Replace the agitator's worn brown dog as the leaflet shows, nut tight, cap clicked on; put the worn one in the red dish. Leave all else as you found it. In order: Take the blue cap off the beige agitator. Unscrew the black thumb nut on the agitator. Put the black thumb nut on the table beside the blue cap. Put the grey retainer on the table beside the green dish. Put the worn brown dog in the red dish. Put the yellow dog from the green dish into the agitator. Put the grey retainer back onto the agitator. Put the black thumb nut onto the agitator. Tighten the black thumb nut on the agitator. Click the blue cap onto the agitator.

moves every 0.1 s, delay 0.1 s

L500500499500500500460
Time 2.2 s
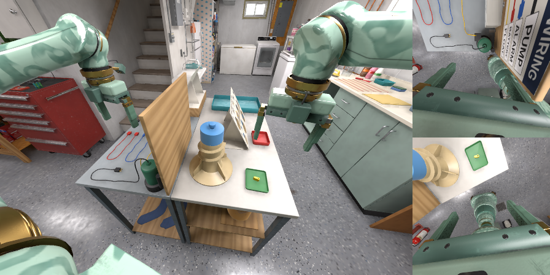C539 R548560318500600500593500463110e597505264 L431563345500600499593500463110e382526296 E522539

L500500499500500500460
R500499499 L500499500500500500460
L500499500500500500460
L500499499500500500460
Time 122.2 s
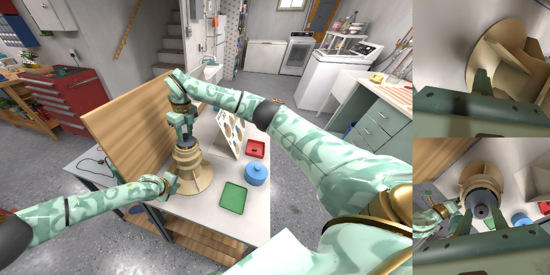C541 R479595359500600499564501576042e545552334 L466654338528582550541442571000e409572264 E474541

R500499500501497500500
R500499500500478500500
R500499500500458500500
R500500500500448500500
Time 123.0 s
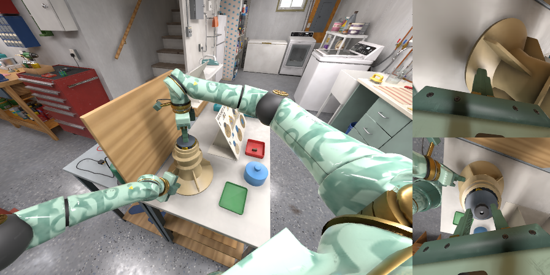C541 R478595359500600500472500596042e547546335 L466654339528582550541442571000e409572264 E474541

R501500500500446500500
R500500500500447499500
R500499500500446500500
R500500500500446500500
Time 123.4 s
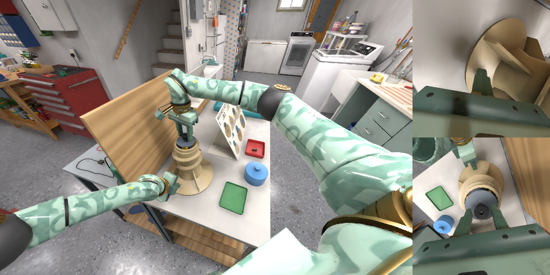C541 R478594359500600500412500548042e547543335 L466654338528582550541442571000e409572264 E474541

R501500500500447500500
R500500500500446500500
R500499500500446500500
R500499500500446499500
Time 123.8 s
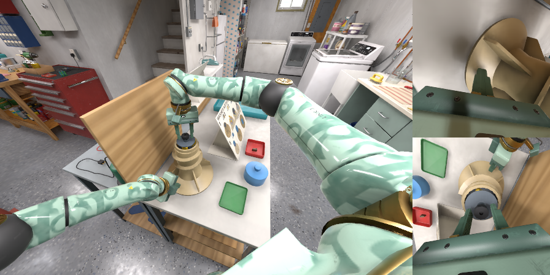C541 R479595359500600500404500472042e547539335 L466654338528582550541442571000e409572264 E474541

R500499500500446500500
R500500500500447500500
R500500500500446500500
R500500500500446500500
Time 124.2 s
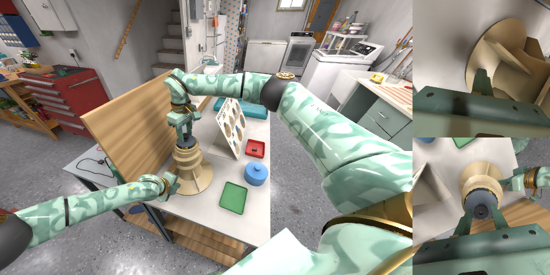C541 R479594359500600500452500412042e547536335 L466654338528582550541442571000e409572264 E474541

R500499500500446500500
R500499500500446500500
R500500500500446499500e498499500
R500500500500446499500
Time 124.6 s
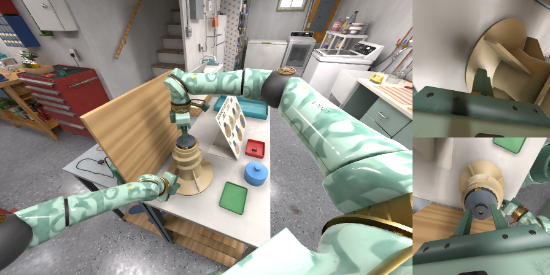C541 R479594359500600500528500404042e547533334 L466654338528582550541442571000e409572264 E474541

R500500500500446500500
R500499499500446500500
R501500499499446499500
R500500500500446499500
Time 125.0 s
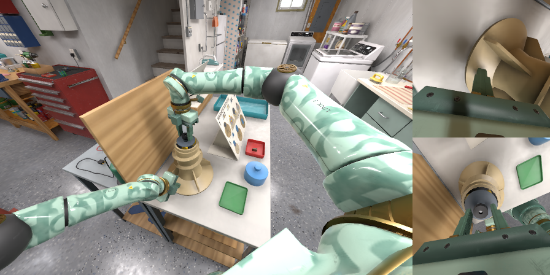C541 R479594359500600500583500444042e547531334 L466654338528582550541442571000e409572264 E474541

R500499500500450500500
R500499500500468500500
hold
R500500500500498500500
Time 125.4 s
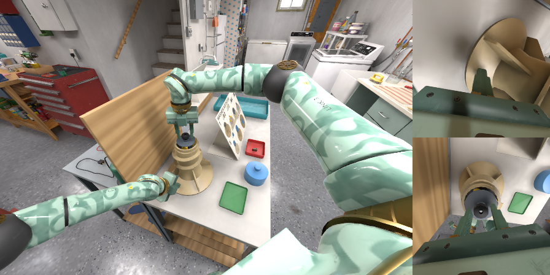C541 R479594359500600500600500507042e546529334 L466654338528582550541442571000e409572264 E474541

hold
hold
R500500500500501500460
R500500500500500500460
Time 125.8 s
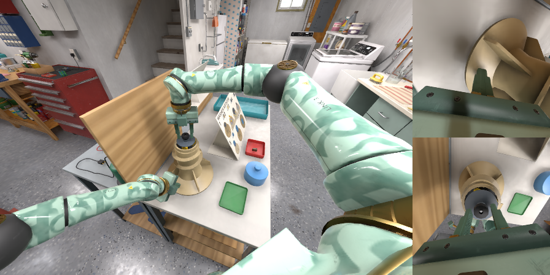C541 R479594359500600500600500509042e546529334 L466654338528582550541442571000e409572264 E474541

R500500500500500500464
hold
R500500500500504500500
R500500500500522500500
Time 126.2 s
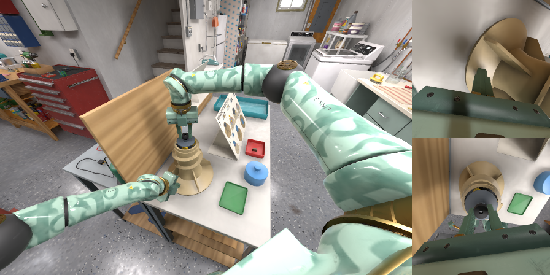C541 R479594359500600500600500508029e546529334 L466654338528582550541442571000e409572264 E474541

R500500500500541500500
R500500500500552500500
R500500500500554500500
R500500500500554500500
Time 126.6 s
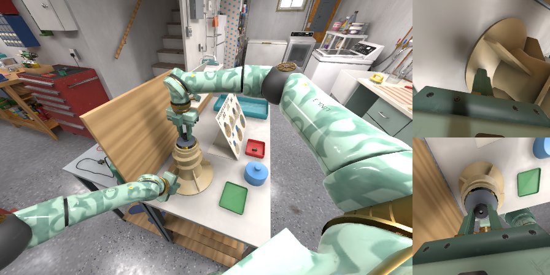C541 R479594359500600500587500451029e546530334 L466654338528582550541442571000e409572264 E474541

R501500500500554501500
R501500500500554501500
R501500499500554500500
R501500499500554500500
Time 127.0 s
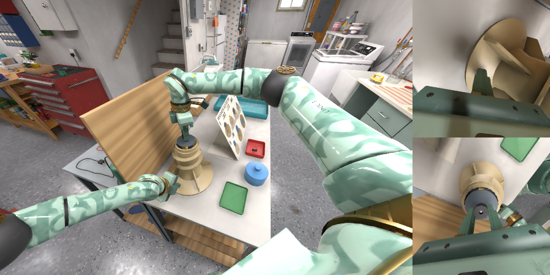C541 R479594359500600500527500404029e547532334 L466654338528582550541442571000e409572264 E474541

R501500499500554500500
R501500499500554500500e501511501
R501500499501554500500
R501500499501554500500
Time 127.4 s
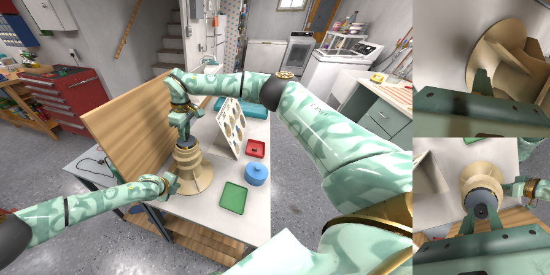C541 R479595359500600499451500413029e547535334 L466654338528582550541442571000e409572264 E474541

R501500499501554500500
R501500499501554500500
R501500498501554500500
R500500498501554500500
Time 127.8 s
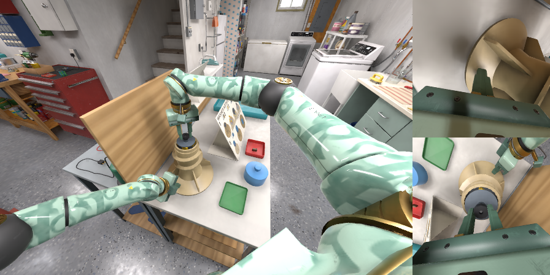C541 R479595359500600499404500473029e547539335 L466654338528582550541442571000e409572264 E474541

R500500498500555500500
R500500498500554500500
R500500498500554500500
R500500498500554500500
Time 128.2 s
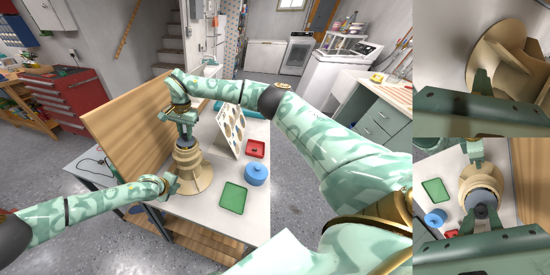C541 R479595359500600499413500549029e547542335 L466654338528582550541442571000e409572264 E474541

R500500499500554500500
R499500499501554500500
R499500499501554500500
R499500499501554500500
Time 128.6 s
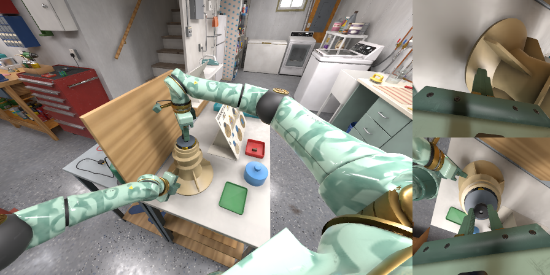C541 R479595359500600499464501593029e547545335 L466654338528582550541442571000e409572264 E474541

R499500499501553501500
R499500500501554501500e497514499
R499500500501550500500
R499500500501532500500
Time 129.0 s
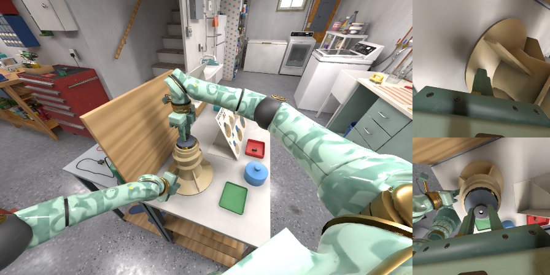C541 R479595359500600499549501587029e546550334 L466654338528582550541442571000e409572264 E474541

R499500500501512500500
hold
hold
R500500500501500500513
hold
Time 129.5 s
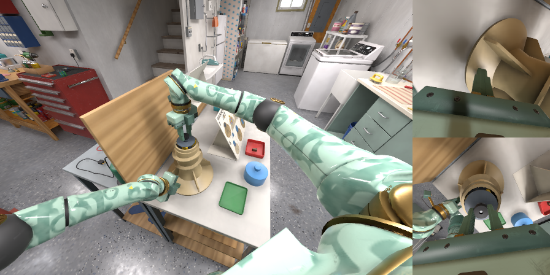C541 R479595359500600499565500576029e545552334 L466654338528582550541442571000e409572264 E474541

hold
hold
R500499500500496500500
R500499500500478500500
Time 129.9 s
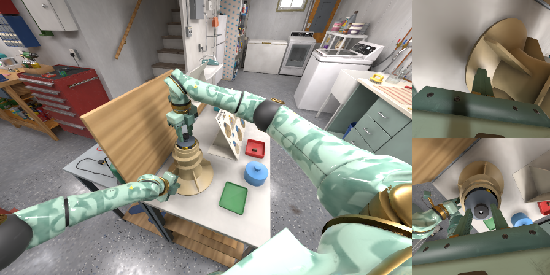C541 R479595359500600500565500576042e546552334 L466654338528582550541442571000e409572264 E474541

R500500500500458500500
R500500500500448500500
R500499500500446500500
R500499500500446500500
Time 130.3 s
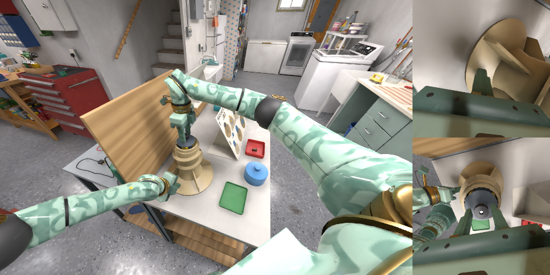C541 R479595359500600500530500595042e546549335 L466654338528582550541442571000e409572264 E474541

R500499500500447500500
R500500499500446499500
R500500499500446499500
R500500500500446500500
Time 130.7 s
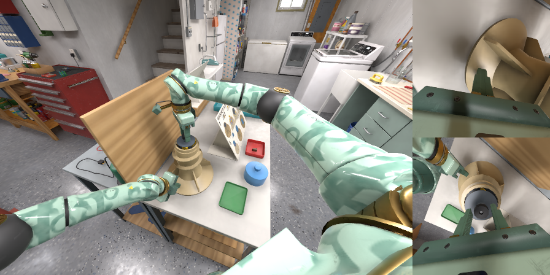C541 R479595359500600500445500584042e547544335 L466654338528582550541442571000e409572264 E474541

R501500500499447500500
R500499500500446500500
R500499500500446500500
R500499500500446500500e500495500
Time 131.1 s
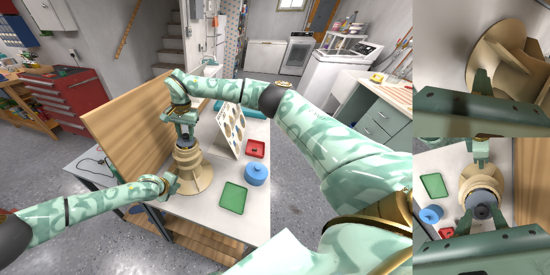C541 R479595359500600500402500520042e547540335 L466654338528582550541442571000e409572264 E474541

R500500500500446500500
R500500500500446500500
R500499500500446500500
R500499500500446500500
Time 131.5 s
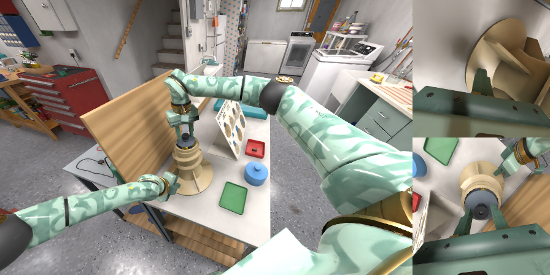C541 R479595359500600500416500445042e547538335 L466654338528582550541442571000e409572264 E474541

R500500500500446500500
R500500500500446500500
R500500499500446499500
R500499500500447500500
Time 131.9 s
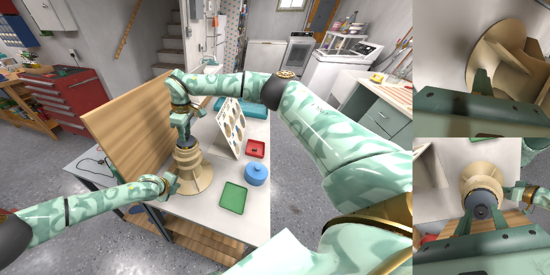C541 R479595359500600500480500402042e547534335 L466654338528582550541442571000e409572264 E474541

R500500500500446500500
R500499500500446500500
R500499499500446499500
R500500500500447499500
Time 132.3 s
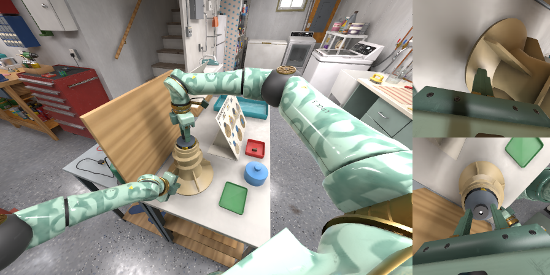C541 R479595359500600500555500417042e547532334 L466654338528582550541442571000e409572264 E474541

R500500500499446500500
R500500500499446500500
R500499499500449500500
R500499500500468500500
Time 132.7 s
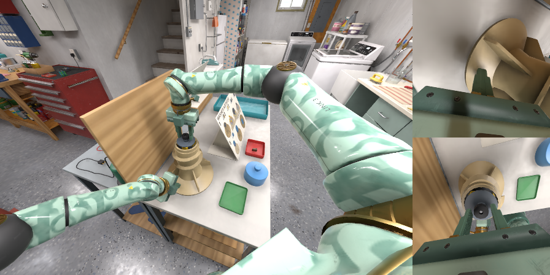C541 R479595359500600500595500470042e546530334 L466654338528582550541442571000e409572264 E474541

R500499500500488500500
hold
hold
R500500500500501500460
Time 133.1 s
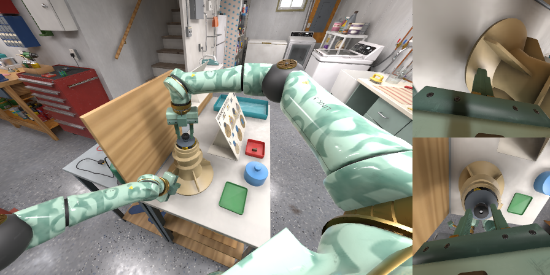C541 R479595359500600500600500509042e546529334 L466654338528582550541442571000e409572264 E474541

R500500500500501500460
R500500500500500500464
hold
R500500500500504500500
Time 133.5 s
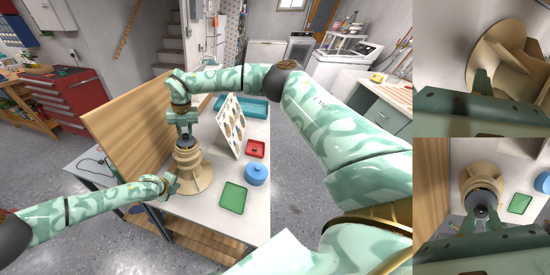C541 R479595359500600500600500508029e546529334 L466654338528582550541442571000e409572264 E474541

R500500500500522500500
R500500500500541500500e501506501
R500500500500551500500
R500500500500552500500
